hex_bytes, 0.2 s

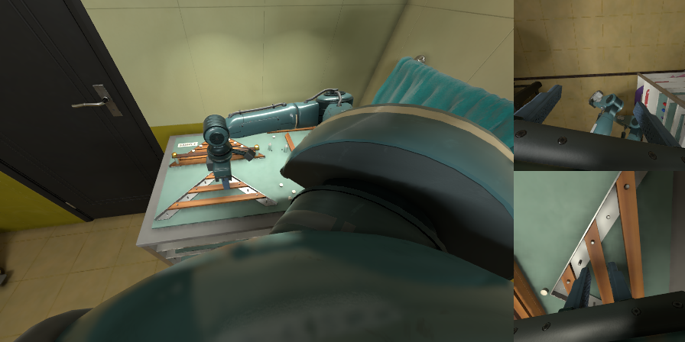R -104 460 361, -1 100 0, 15 0 -99, 28. L -486 265 -246, -1 100 0, 13 0 99, 110. Base. Head -51 48. Camera 503, 0 75 67, 100 0 0

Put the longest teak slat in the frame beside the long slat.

9907EA6D77FF7FC678A9D800800800800800800000800800800800800
